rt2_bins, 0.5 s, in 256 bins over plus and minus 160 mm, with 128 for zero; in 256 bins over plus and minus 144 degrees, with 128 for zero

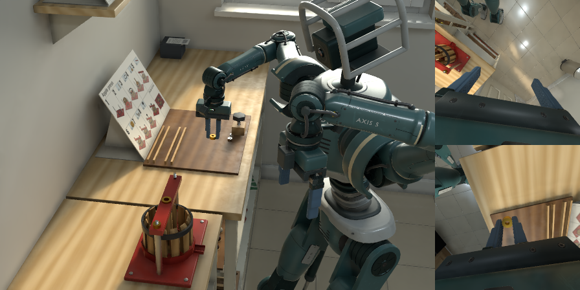R 231 -434 182, 1 -1 -100, 87 -50 1, 21. L 334 319 479, 0 0 -100, 0 100 0, 110. Base. Camera 819 1122 1158, -31 -80 -52, -93 36 1

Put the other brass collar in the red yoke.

0 199 203 171 128 128 128 254 128 128 128 128 128 128 0 128 128 128
